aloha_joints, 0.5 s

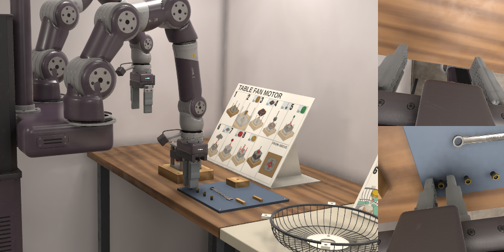R joints -7 29 38 103 -2 10 9, 377 -151 20, 0 -1 -100, 1 -100 1, 18. L joints 16 17 23 101 0 38 -16, 422 290 173, 0 0 -100, 0 -100 0, 94. Torso joints 722. Base. Camera -441 -1586 493, 48 86 -18, 87 -49 2
[0.275, 0.304, 0.404, 1.758, 0.005, 0.670, -0.278, 1.00, -0.122, 0.510, 0.667, 1.793, -0.039, 0.171, 0.150, 0.19, 0.722, 0.000, 0.000, 0.000]

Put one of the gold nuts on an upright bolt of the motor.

[0.275, 0.305, 0.404, 1.758, 0.005, 0.670, -0.278, 1.00, -0.126, 0.509, 0.670, 1.793, -0.065, 0.167, 0.179, 0.00, 0.722, 0.000, 0.000, 0.000]
